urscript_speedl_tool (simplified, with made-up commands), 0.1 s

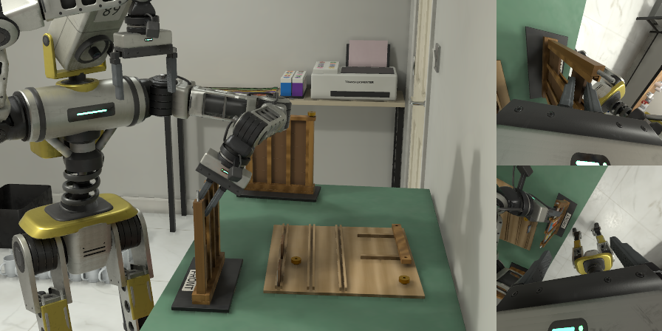R -216 273 1400, 0 100 0, -81 0 -58, 110. L -108 537 1404, -52 85 5, -85 -52 10, 17. Base. Camera 762, 0 30 95, 100 1 0

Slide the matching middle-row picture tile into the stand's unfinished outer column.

right: speedl(in_tool([0.000, 0.000, 0.000, 0.00, 0.00, 0.00]), a=5)
right: rq_move(0)
left: speedl(in_tool([-0.001, -0.014, -0.003, -0.71, 0.01, -0.02]), a=5)
left: rq_move(220)
set_base([0.000, 0.000, 0.00])
